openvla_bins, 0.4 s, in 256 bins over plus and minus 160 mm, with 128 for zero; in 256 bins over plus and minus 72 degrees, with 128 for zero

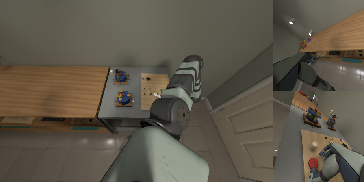R 207 127 773, -19 70 69, -69 -59 41, 26, tips 13 12 91, 13 66 91, 5 37 63, -8 34 56. L -535 201 240, 0 57 82, 81 48 -34, 81, tips 13 10 103, 18 -89 104, 3 -89 105, -11 -90 102. Base. Head -54 55. Camera 735, 0 -57 -82

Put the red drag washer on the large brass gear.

128 133 136 128 128 128 83 128 128 128 128 128 128 128 128 128 128 128 128 128 128 128 128 128 128 255 128 128 128 128 128 128 128 128 128 128 128 128 128 128 128 128 128
